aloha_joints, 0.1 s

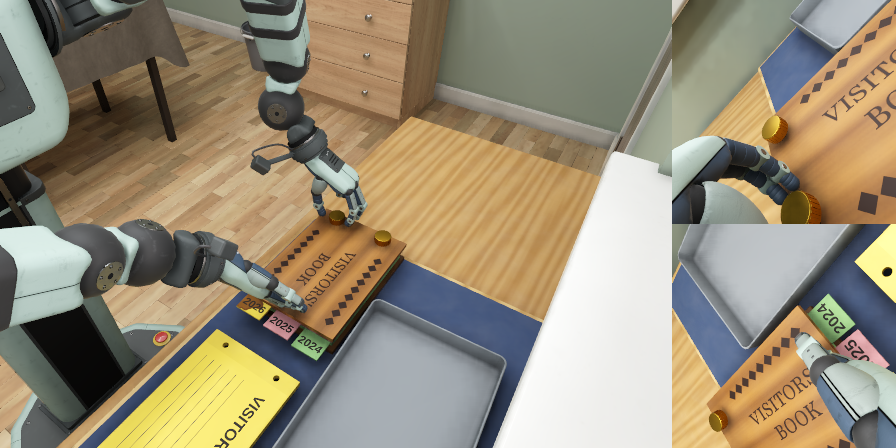R joints 92 8 58 106 7 28 79, 435 177 144, 19 98 -3, 32 -9 -94, 25, tips 47 87 62, 22 121 81, 4 127 87, -14 121 83. L joints 117 6 -34 129 -40 43 -19, 395 341 68, 0 -1 -100, -98 -21 0, 37, tips 13 -14 104, 20 -64 105, 5 -65 105, -9 -34 56. Torso joints 731. Base. Camera 717 -154 595, -40 61 -68, 84 55 1
[2.039, 0.102, -0.592, 2.258, -0.693, 0.757, -0.336, 0.46, 0.013, -0.014, 0.104, 0.020, -0.064, 0.105, 0.005, -0.065, 0.105, -0.009, -0.034, 0.056, 1.606, 0.148, 1.021, 1.843, 0.130, 0.485, 1.380, 0.30, 0.047, 0.087, 0.062, 0.022, 0.121, 0.081, 0.004, 0.127, 0.087, -0.014, 0.121, 0.083, 0.731, 0.000, 0.000, 0.000]

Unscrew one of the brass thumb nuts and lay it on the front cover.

[2.040, 0.101, -0.593, 2.258, -0.693, 0.756, -0.335, 0.37, 0.013, -0.019, 0.104, 0.020, -0.059, 0.105, 0.005, -0.060, 0.105, -0.008, -0.034, 0.056, 1.601, 0.147, 1.019, 1.838, 0.125, 0.481, 1.376, 0.32, 0.047, 0.087, 0.062, 0.022, 0.122, 0.080, 0.003, 0.130, 0.084, -0.014, 0.121, 0.082, 0.731, 0.000, 0.000, 0.000]
